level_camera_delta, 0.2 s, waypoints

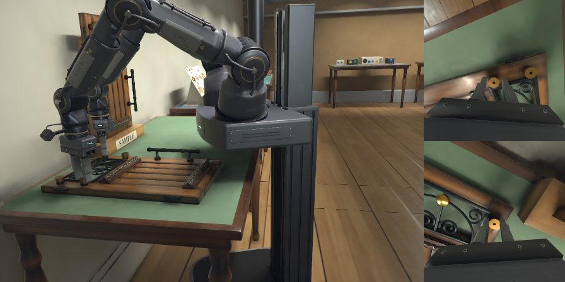R -401 339 1164, 1 100 0, -30 1 96, 23. L -384 338 908, 0 100 0, -81 0 59, 34. Base. Camera 385, -1 26 97, 100 4 0

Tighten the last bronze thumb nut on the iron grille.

R500500500500499500511 L501500500500500500500 B500500500
